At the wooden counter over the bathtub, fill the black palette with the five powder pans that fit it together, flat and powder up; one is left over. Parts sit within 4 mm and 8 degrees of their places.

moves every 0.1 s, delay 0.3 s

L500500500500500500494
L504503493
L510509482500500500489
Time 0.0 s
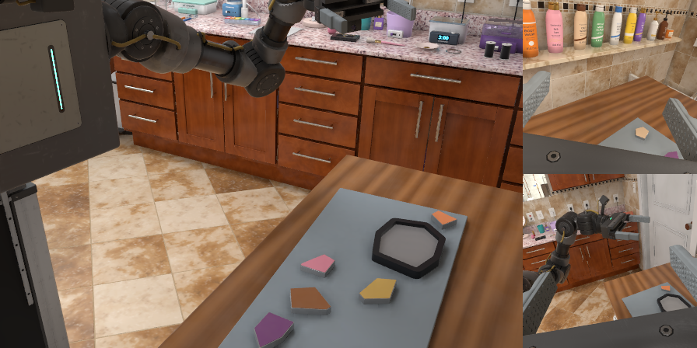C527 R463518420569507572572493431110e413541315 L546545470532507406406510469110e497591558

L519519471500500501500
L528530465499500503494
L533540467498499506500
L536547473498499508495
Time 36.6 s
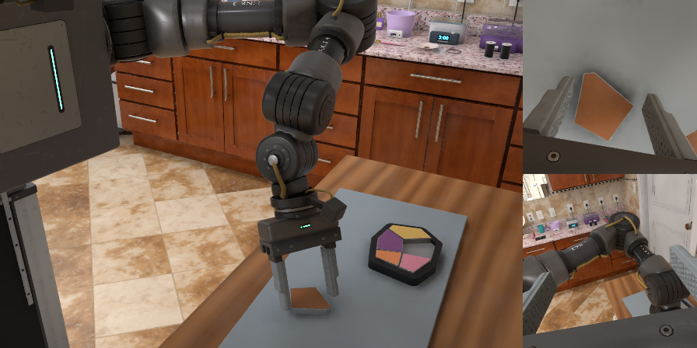C527 R463518420569507572572493431110e413541315 L518636409516592464408500460067e535547483

L500500500500500500485
hold
hold
hold
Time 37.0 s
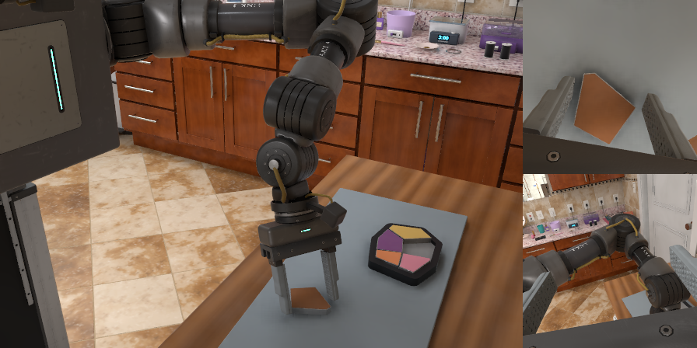C527 R463518420569507572572493431110e413541315 L518637409516592464408500460060e535547483

hold
L499500500500500500496
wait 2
L500500500
L501498500
L502490501
L507481504500498500500
L522472514500491500500
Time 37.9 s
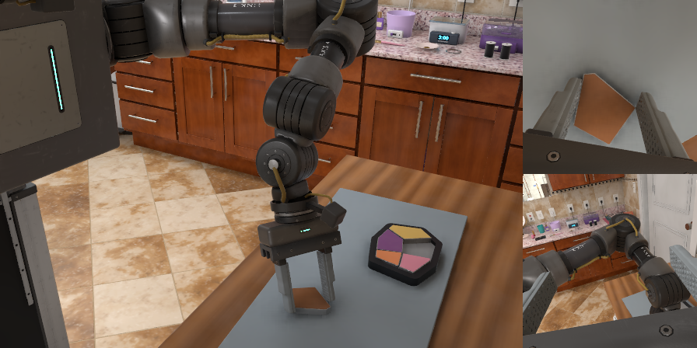C527 R463518420569507572572493431110e413541315 L518636409516592464408500460055e535547483

L538470524500483500500
L549475531500473500500
L554484534500466500500e498487523
L556492536501461500500e498490514
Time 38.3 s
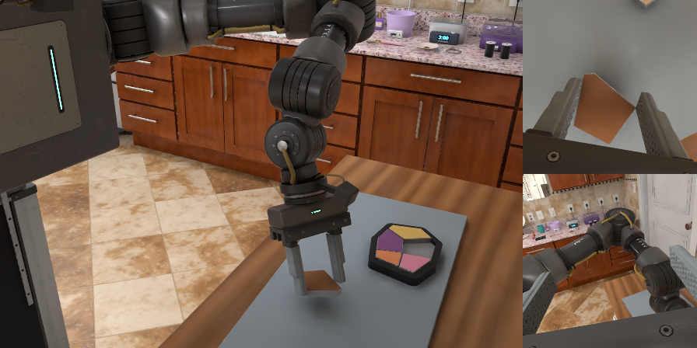C527 R463518420569507572572493431110e413541315 L526627414520592466414500450055e535541490

L557497537501458500500e499495509
L556503538501456499500e500501502
L554506537501457499500e501504496
L546510532501463499500e501506493
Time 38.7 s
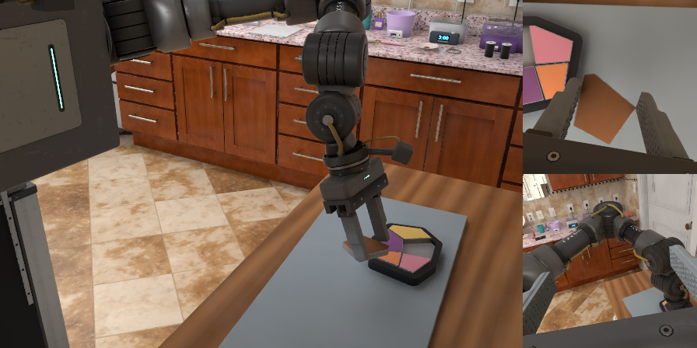C527 R463518420569507572572493431110e413541315 L551622430535592483457499410055e534537498

L537513526500471499500e501506494
L524514516500482499500e501507495
L513511509500491499500e501506497
L505508504e501506498
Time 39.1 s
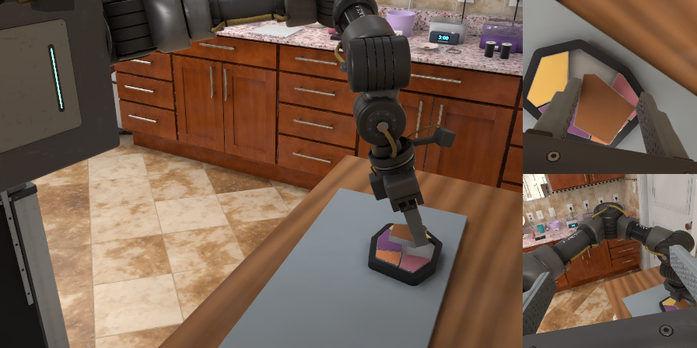C527 R463519420569507572572493431110e413541315 L567626442539592500500500400055e534539497

hold
hold
hold
L500502499
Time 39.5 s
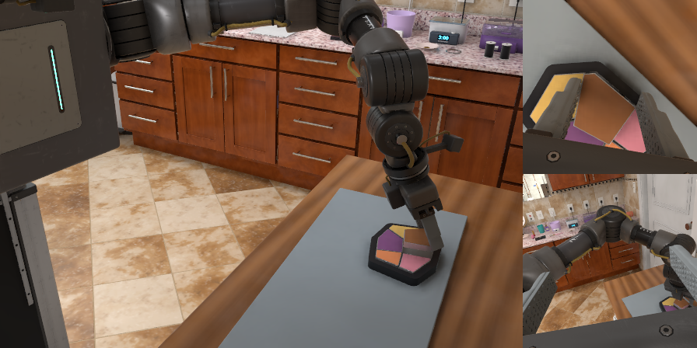C527 R463518420569507572572493431110e413541315 L571629444539592503508500400055e535541496

L500505499
L500507499
L500507500
L500506500
L499506500
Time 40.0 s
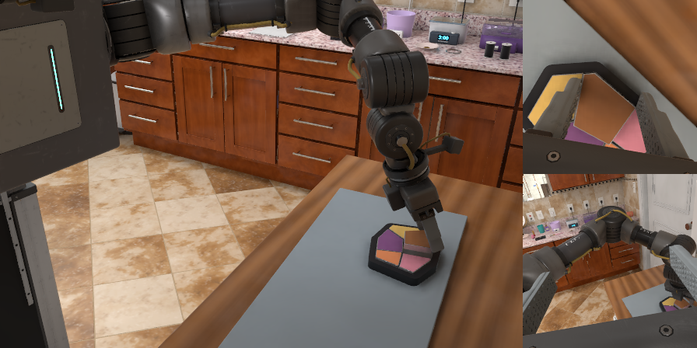C527 R463518420569507572572493431110e413541315 L571631444539592503508500400055e535542496

hold
L500502500
hold
L500500500501500501500
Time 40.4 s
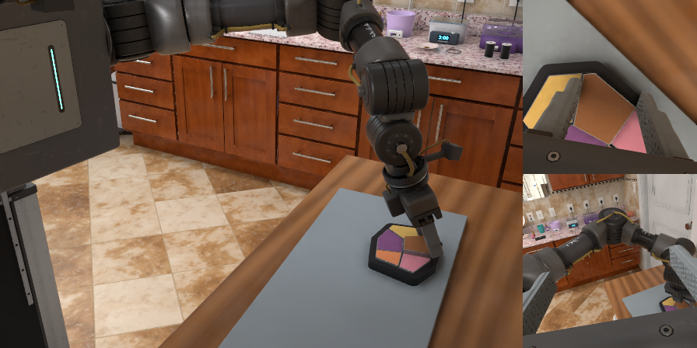C527 R463518420569507572572493431110e413541315 L571633444539592503508500400055e535544495

hold
L500499500500500500500
hold
hold
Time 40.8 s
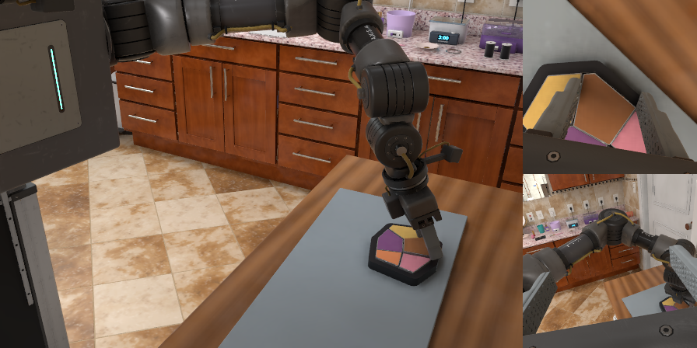C527 R463518420569507572572493431110e413541315 L571634444539592504507501400055e535544495

L500500500500500500510
L500500500500500500506
hold
hold
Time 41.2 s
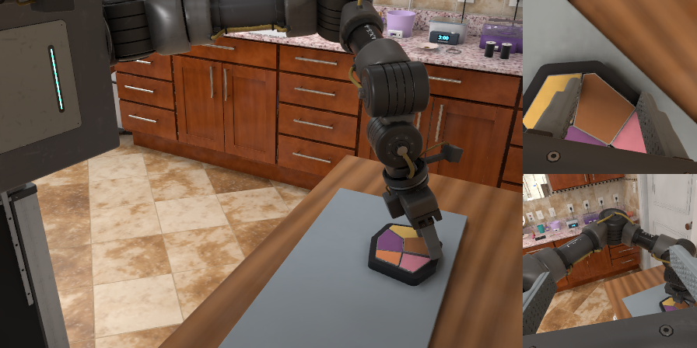C527 R463518420569507572572493431110e413541315 L571634444539592503507500400055e535544495

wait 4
L496490501
L490479504500500500512
L474468510499500502500e495473517
L457465517499500504522e493467524
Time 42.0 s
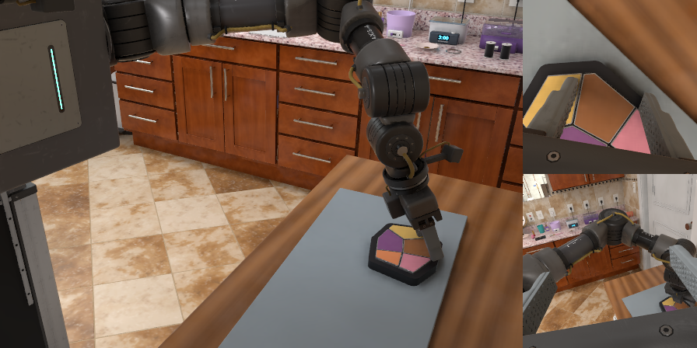C527 R463518420569507572572493431110e413541315 L571633444539592503507500400061e535543496

L444465522498501507500e490464529
L440472524497501509512e489473534
L437478525496500511500e486474535
L437482524496500511513e486480534
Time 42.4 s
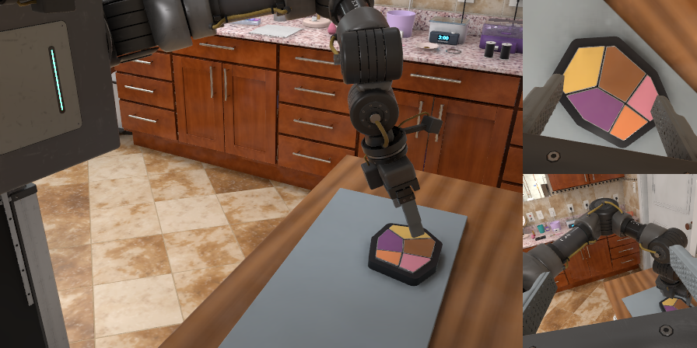C527 R463518420569507572572493431110e413541315 L553618451533594500506498400092e532531504

L445485521497500510500e488486528
L456490517498501508500
L474495509499501506500
L490499503
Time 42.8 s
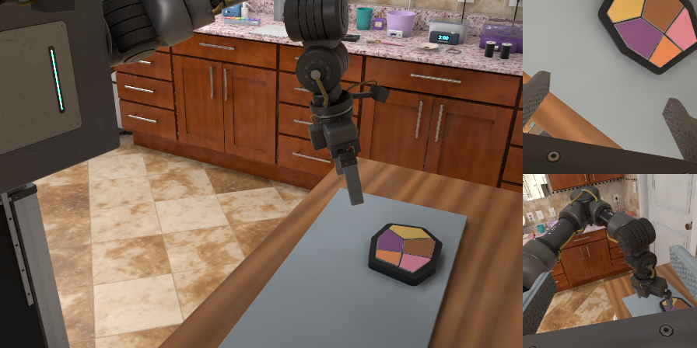C527 R463518420569507572572493431110e413541315 L532611459523597495507493400110e527523518

hold
hold
hold
hold
